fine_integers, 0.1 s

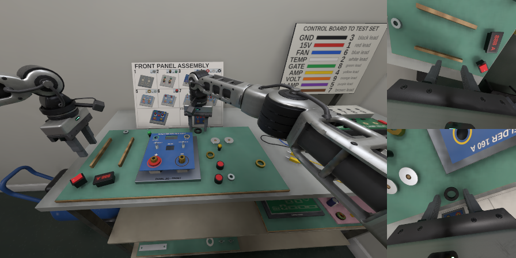R 591 -45 32, 0 -1 -100, 16 99 0, 54. L 441 326 80, 0 0 -100, -100 -7 0, 47. Base. Camera 127 -4 377, 80 -4 -60, -4 -100 0
59148,-4477,3247,2502,31277,-83,5383,44060,32610,7967,22988,-21399,25,4741,0,0,0

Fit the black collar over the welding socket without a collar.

59141,-4494,2600,2508,31272,-81,5383,44060,32603,7994,22989,-21398,28,4741,-4,0,0
